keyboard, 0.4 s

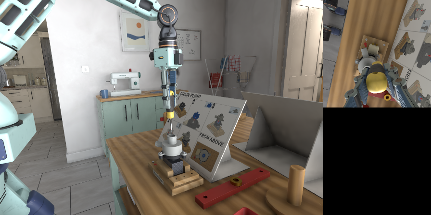R 25 108 640, 0 100 1, 53 -1 85, 31. Base. Camera 374, -1 20 98, 100 4 0

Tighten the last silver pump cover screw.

> d3 w2 e51 x9
